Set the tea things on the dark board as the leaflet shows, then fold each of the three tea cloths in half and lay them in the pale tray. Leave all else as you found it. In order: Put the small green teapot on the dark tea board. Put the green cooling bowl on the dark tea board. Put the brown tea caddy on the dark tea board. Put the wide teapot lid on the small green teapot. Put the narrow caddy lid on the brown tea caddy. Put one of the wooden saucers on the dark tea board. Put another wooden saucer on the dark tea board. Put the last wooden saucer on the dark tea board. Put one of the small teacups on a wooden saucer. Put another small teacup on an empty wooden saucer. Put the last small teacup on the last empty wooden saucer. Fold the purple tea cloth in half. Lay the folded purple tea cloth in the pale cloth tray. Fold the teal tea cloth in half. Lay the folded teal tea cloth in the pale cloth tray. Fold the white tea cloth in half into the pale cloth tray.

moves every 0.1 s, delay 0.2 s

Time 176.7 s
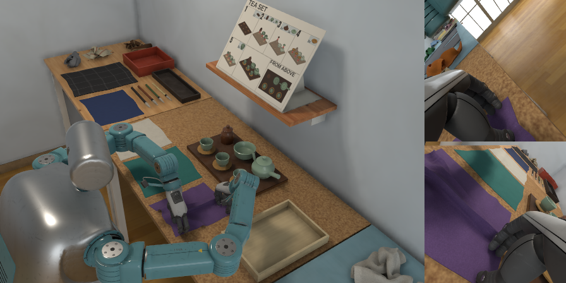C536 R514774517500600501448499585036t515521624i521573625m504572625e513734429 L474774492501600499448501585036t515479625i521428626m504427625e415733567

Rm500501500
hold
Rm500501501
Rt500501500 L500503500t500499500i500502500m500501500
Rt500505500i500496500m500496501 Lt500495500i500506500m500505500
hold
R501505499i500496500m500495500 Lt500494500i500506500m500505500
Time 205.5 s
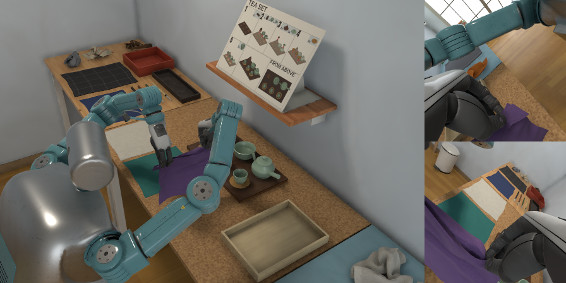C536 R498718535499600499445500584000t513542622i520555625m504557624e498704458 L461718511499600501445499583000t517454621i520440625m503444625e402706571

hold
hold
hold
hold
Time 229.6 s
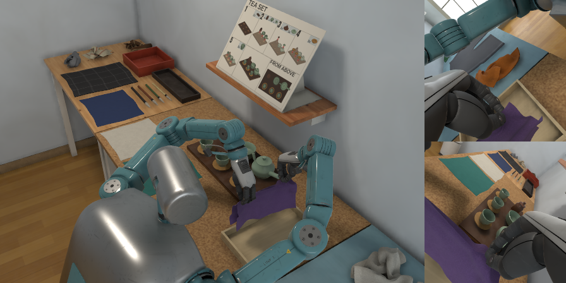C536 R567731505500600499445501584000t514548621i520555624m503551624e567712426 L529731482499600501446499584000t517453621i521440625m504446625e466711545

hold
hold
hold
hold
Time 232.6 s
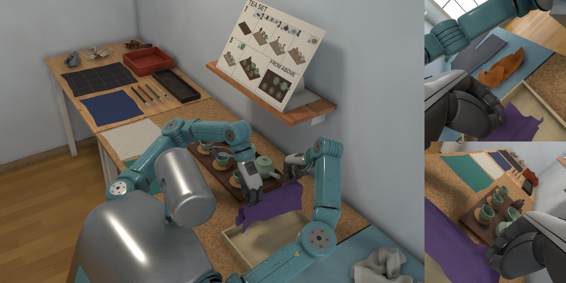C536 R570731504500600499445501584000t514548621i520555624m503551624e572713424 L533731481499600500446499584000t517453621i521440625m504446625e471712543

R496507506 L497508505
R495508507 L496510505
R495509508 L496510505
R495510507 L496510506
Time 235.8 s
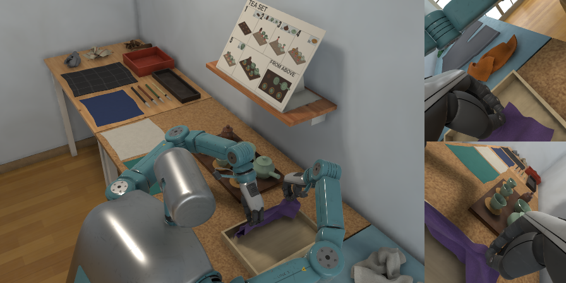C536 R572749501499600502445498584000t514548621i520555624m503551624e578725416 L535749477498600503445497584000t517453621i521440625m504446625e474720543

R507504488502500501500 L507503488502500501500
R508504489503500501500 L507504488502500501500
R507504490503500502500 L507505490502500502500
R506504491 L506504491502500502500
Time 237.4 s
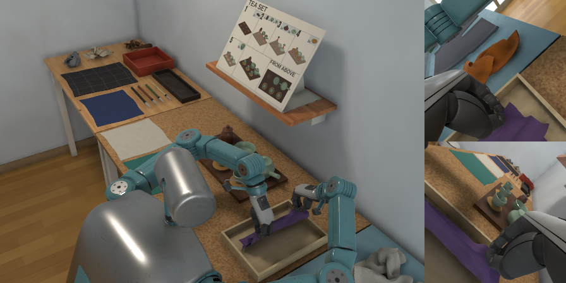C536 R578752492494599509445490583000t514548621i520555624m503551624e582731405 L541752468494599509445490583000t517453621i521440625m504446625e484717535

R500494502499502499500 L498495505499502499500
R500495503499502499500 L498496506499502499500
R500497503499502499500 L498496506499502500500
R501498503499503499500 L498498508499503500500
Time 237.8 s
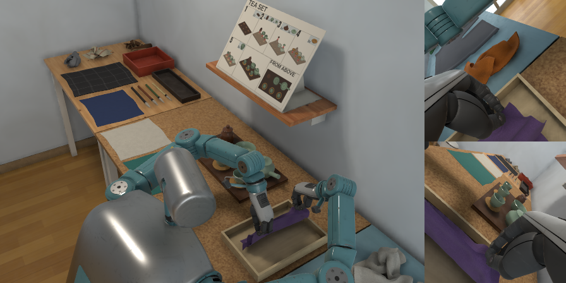C536 R578751493494599508446490583000t514548621i520555624m503551624e582730406 L541751469495600508446490584000t517453621i521440625m504446625e483717536

R501499504499504499500 L498500510499504499500
R501500506499505500500 L497500512499504499500
R501501507499505500500 L497500513499505500500
R502501506499505499500 L497501513499505500500e494504506
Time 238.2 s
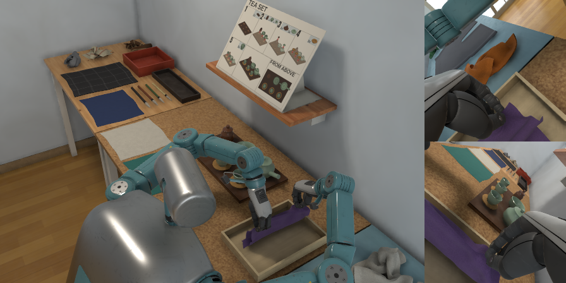C536 R578749494496600507450492586000t514548621i520555624m503551624e581728407 L540750473496600507450492586000t517453621i521440625m504446625e481719538

R502501505499505499500e500494502 L498501512499505499500e493502506
R501501504499504499500 L498500510499504499500
R501500503499503500500 L498500506499503500500
R501502502 L499502503
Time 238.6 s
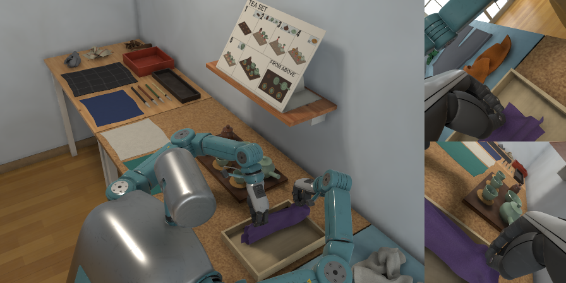C536 R579750497497600505456494590000t514548621i520555624m503551624e581727408 L539750478498600505456494590000t517453621i521440625m504446625e478721540

R501504501 L500504501
R500506500 L500506500
R500507500 L500507500
R500506500 L500506500
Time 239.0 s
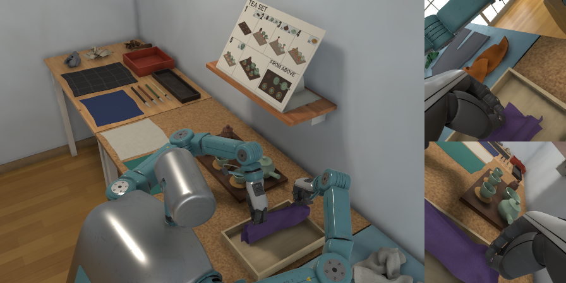C536 R579751498497600504458495591000t514548621i520555624m503551624e581727409 L539751480498600504459495591000t517453621i521440625m504446625e477722541

R500504500 L500504500
R500502500 L499502500
hold
hold
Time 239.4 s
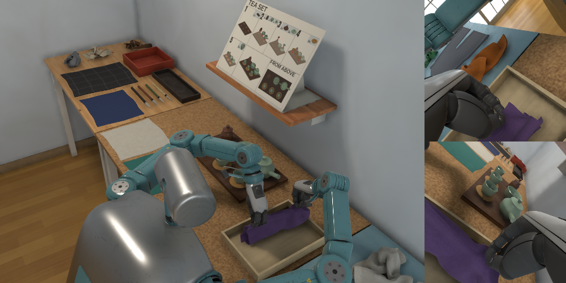C536 R579753498498600504458495591000t514548621i520555624m503551624e581728409 L539753480498600504459495591000t517453621i521440625m504446625e477723541

L500500499
hold
R501500498 L501500498501500500500
R503500496501500500500 L503500496502500501500
R504501493502500500500 L504501493503499501500
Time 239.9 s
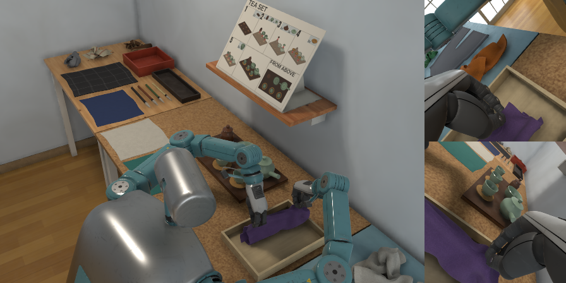C536 R579753498497600504458495591000t514548621i520555624m503551624e581728408 L538753480498600504459495591000t517453621i521440625m504446625e477723541

R505501491502499501500 L505501490503499501500
R506501490502499501500 L506502488504499502500
R507502489503499501500 L507502487504499502500
R506503489503499501500 L507503487504499502500
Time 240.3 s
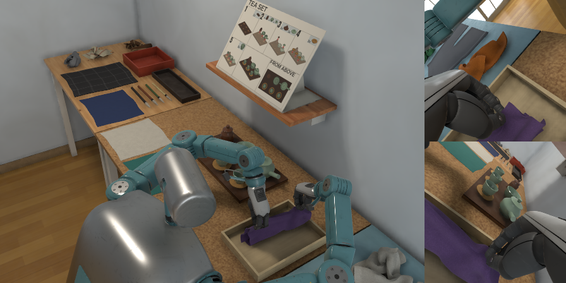C536 R580754495497600506458493590000t514548621i520555624m503551624e582729405 L540753477497600508458491590000t517453621i521440625m504446625e480722539

R506504489503499502500 L507504487505499502500
R506506489503499502500 L507506487505499503500
R507509488503499501500 L507508486505499503500
R506510489503499501500 L507510487505499502500
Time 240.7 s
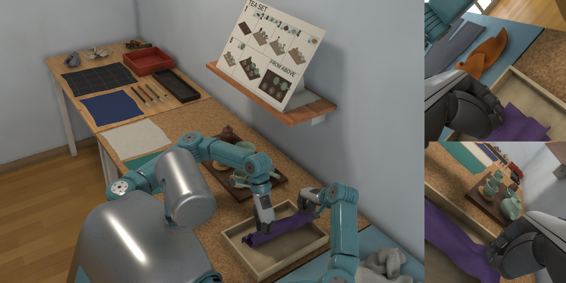C536 R583755491495599511457488589000t514548621i520555624m503551624e583732400 L543755472493599514457484589000t517453621i521440625m504446625e486719533

R505510490503499501500 L506511487505499502500
R505511491502500501500 L505511489505499502500e509494486
R504511492501500501500 L505511490504500502500e508495487
R504511493501499501500 L505512491503500501500e509501488
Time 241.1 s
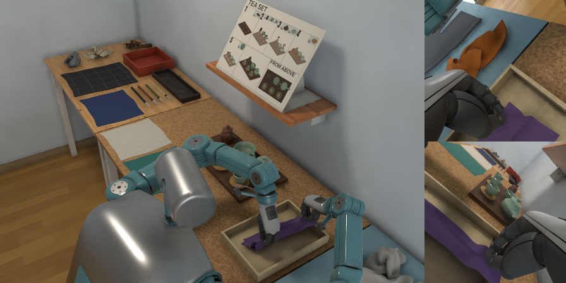C536 R585758486493599515456483588000t514548621i520555624m503551624e584736394 L546759467489597521457476587000t517453621i521440625m504446625e492718526

R504512493502499501500 L504513491503499501500
R504513493 L504513492503499501500
R502511494501499501500 L503512492503499501500
R502510495e499502493 L503511494502500501500
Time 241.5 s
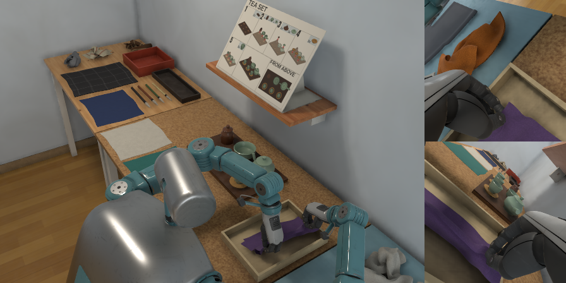C536 R587763483491598517455481587000t514548621i520555624m503551624e584740390 L548764463486595527457470585000t517453621i521440625m504446625e495718521

R502508496t504515493i500488495 L502509496502500501500
R501505498501500500500 L501506497
hold
R500501500500500500500
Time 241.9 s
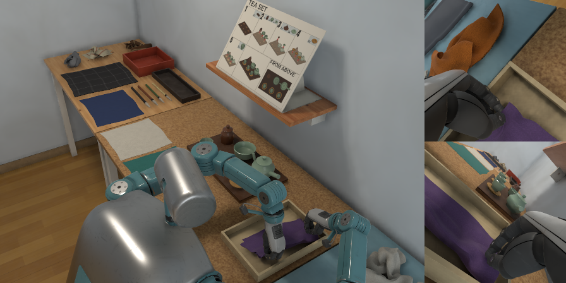C536 R588767481491598518455480587000t514550620i521556624m503549623e583741388 L549768461485594530457466584000t517453621i521440625m504447624e498719517

Rm501495498
R500500500500500500500 L500500500
hold
Rt503515493
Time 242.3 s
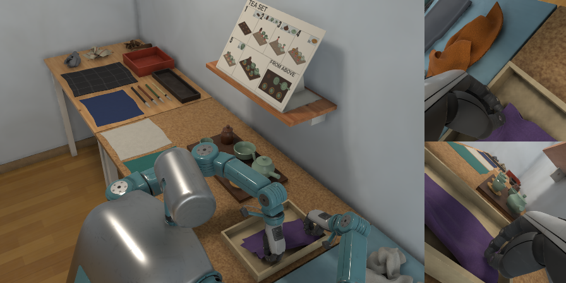C536 R588768481491598519455479587000t515551621i522555624m504549623e583742387 L549769460484594530457466583000t517453621i521440625m504447624e498719517

Rt502510495i498491496m501497498
Rt502506497i499494498m500498499 Lt501486493i499513495m500506497
Rt501497499i500499499m500503500 Lt500497498i499506498m500499499
Rt500485502i500506501m500511502 Lt499515502i500495500m500488500
Rt499478503i501510502m499511501 Lt499524504i500489501m500485501
R500499500i500509502m500512502 Lt499526503i500487501m500483501
Ri500505501 L500499500t499515502i500492501m500490501
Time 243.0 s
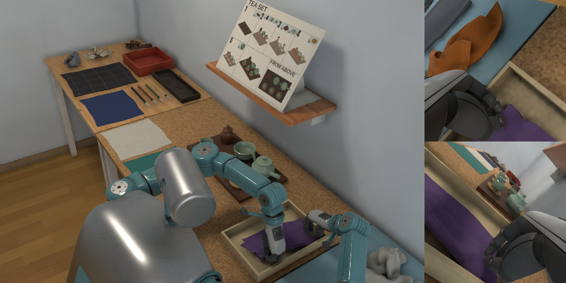C536 R588768481490598519455479587000t515542622i522559625m504556625e583742387 L549769460485594530457466583004t516459622i521439624m504441624e498719517

R499499500i499501500 Lt499505500i500498500m500492501
R499499500t501499501 Lm500494501
R500498500t501497501i499502500m500504500 L500499499
R500497500499500500500t501494500i500506499m500507499 L500498499500499500500
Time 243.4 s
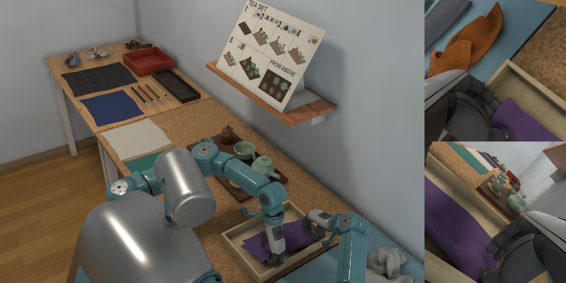C536 R588768481490598519455479587023t514528624i522566626m504564626e583742387 L549769460485594530457466583035t515478624i521428625m504429625e498719517

R500495500t501495500i500505499 L501496499499499500500
R500493500498499499500t500497500m500504500 L501494499498499499500m501499500
R500491501498499498500 L500493499498499499500m500502500
R500490501497499498500 L500491499497499499500m500503500e497494503
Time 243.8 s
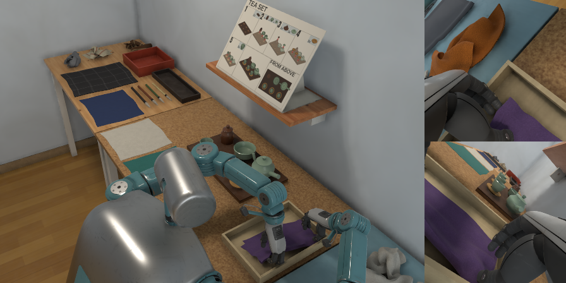C536 R588766481491598518455480587033t515523624i521571625m504571625e583741388 L549767460485594529456467583036t515478624i521429625m504425626e498719517

R500489500497499499500 L500490499497499499500e496492504
R499488501497499499500 L499488500496499498500e495493506
R498486502497499498500 L498486501496499497500e494494508
R498483503497498498500 L498483501495499497500e491491510
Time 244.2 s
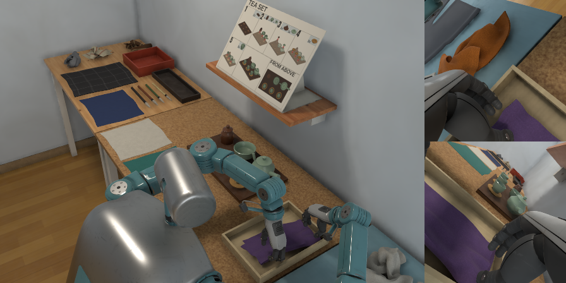C536 R588762481492599514453484587035t515522624i521571625m504572625e584738390 L549764459486596526454471584035t515478624i521429625m504428626e497717518

R498483504496498498500 L497482501494498497500e490491511
R497482505496498498500 L496480501493498496500
R496480505496498497500 L496479501492498496500
R496481505496498498500 L496479501492498496500
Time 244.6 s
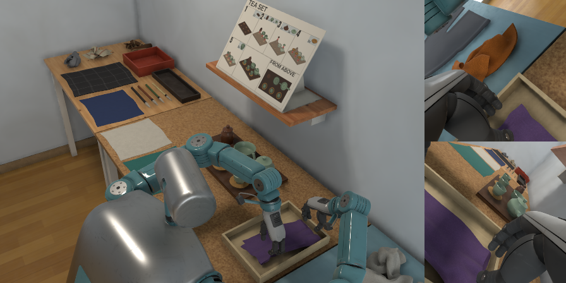C536 R587755482495600508450490586035t515522624i521571625m504572625e584733394 L548757459490598517451480585035t515478624i521429625m504428626e494713522

R496482505497498498500 L496480502493498496500
R496483505497499498500 L496481501493498496500
R497485504497499498500 L497483501494498496500
R498489503498499499500 L498487501495499497500
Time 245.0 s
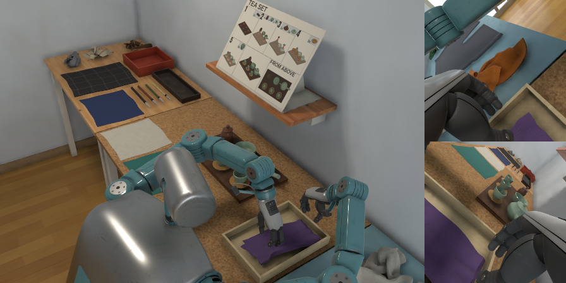C536 R585747484498600503447496585035t515522624i521571625m504572625e583727400 L547748460496600506448493585035t515478624i521429625m504428626e489713527

R498492503499499499500 L498491500497500498500
R499496501 L499496500
hold
hold
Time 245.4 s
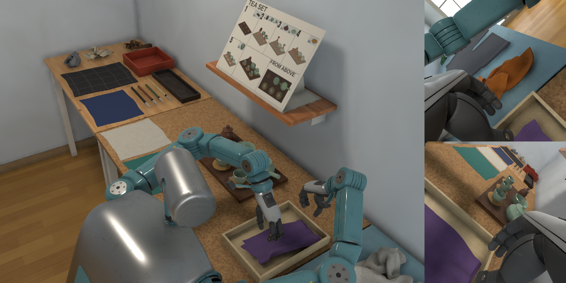C536 R584743485500600500446500584035t515522624i521571625m504572625e582723404 L546743459500600500446500584035t515478624i521429625m504428626e487713530

hold
B500501500
B499505500
B497512499
B495520499
B494528499
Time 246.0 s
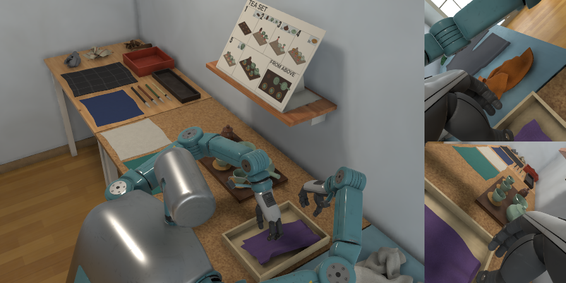C536 R584743485500600500446500584035t515522624i521571625m504572625e581723405 L545743460500600500446500584035t515478624i521429625m504428626e486712531

B492536499
B491542498
B489548498
B488553498
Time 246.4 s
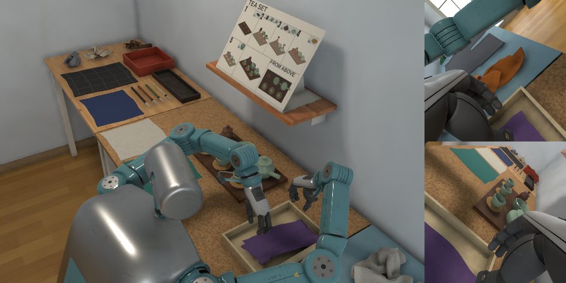C536 R575743492500600501447499585035t515522624i521571625m504572625e572723412 L536743467500600500447500585035t515478624i521429625m504428626e477712538

B487558497
B486562497
B485565497
B485567497
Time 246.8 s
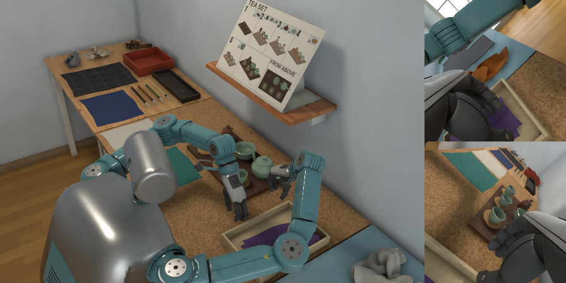C536 R557743506500600501447500585035t515522624i521571625m504572625e553723425 L518743481500600500447500585035t515478624i521429625m504428626e460712552

B485569497
B485570497
B485569497
B485567497
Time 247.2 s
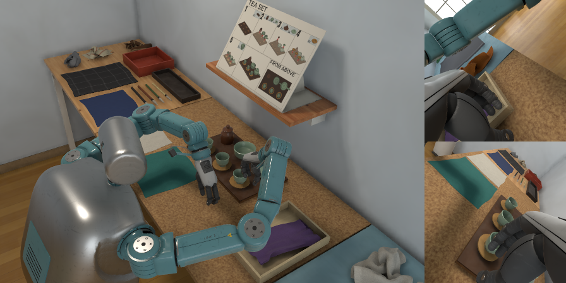C536 R535743523500600501448500586035t515522624i521571625m504572625e530723443 L496743499500600500448500585035t515478624i521429625m504428626e438712571

B485565497
L500500500 B486563497
B487559498
B488554498
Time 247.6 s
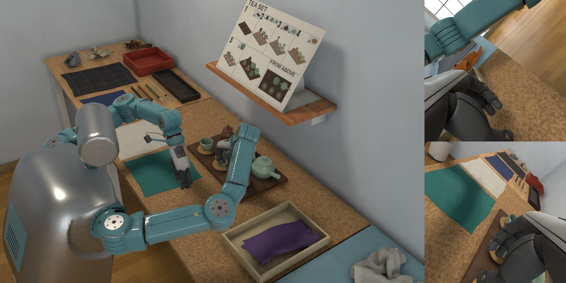C536 R512743542500600500449500586035t515522624i521571625m504572625e507723461 L473743517500600500449500586035t515478624i521429625m504428626e415713590

B489548498
B490542498
B492536498
B494529499
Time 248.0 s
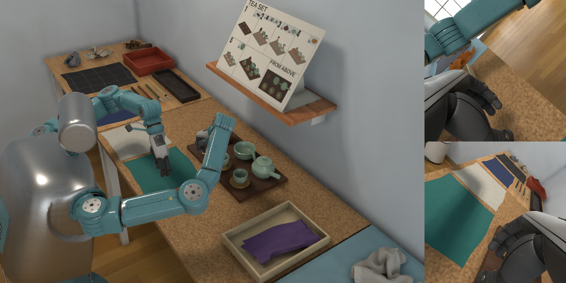C536 R493743556500600500450500586035t515522624i521571625m504572625e488723476 L454743532500600500449500586035t515478624i521429625m504428626e397713605

B495522499
B497514500
B498506500
hold
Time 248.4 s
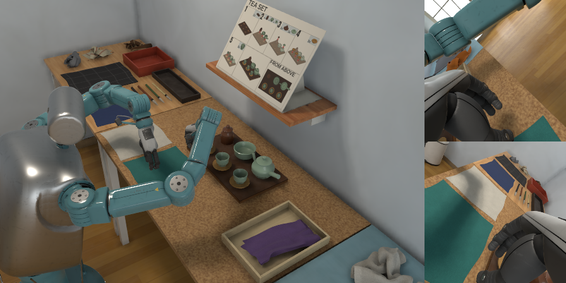C536 R483743565500600500450500587035t515522624i521571625m504572625e477723484 L444743541500600500450500586035t515478624i521429625m504428626e387713614

hold
hold
hold
hold
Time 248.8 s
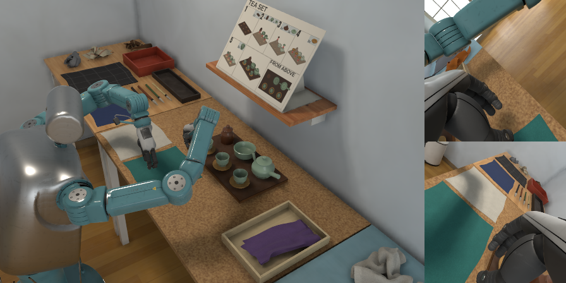C536 R482743565500600500450500587035t515522624i521571625m504572625e476723485 L443743541500600500450500586035t515478624i521429625m504428626e386713615

R499502502 L499502502
R497504504 L497504504
R495509508 L495508508
R493512512 L493512512
R491516516499499500500 L491516515
